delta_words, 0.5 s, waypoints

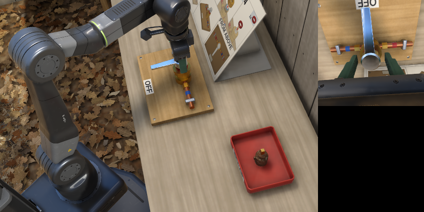R -71 980 775, 0 100 0, -20 0 98, 60. Base. Camera 1090, -12 84 53, 99 14 0

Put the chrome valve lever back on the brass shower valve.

R left 18 up 76 near 4 cw 1 B500500500
